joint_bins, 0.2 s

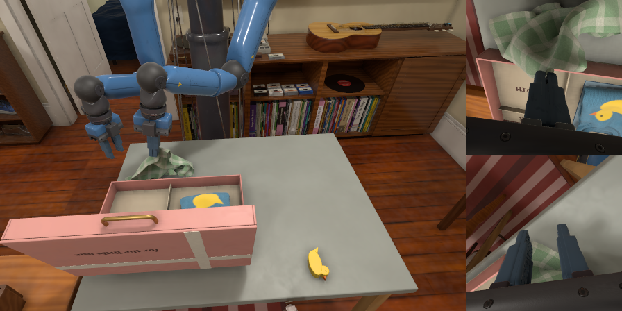R joints 23 -9 123 1 -111 -81, 355 -327 82, 5 0 -100, -85 52 -4, 32. L joints -47 23 93 1 -103 40, 435 -171 139, 13 -17 -98, 14 98 -15, 1. Torso joints 691. Base. Camera 1044 35 662, -74 4 -68, 7 100 -2

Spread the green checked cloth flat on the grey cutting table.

124 130 125 127 127 143 86 128 128 128 128 128 128 0 128 128 128 128
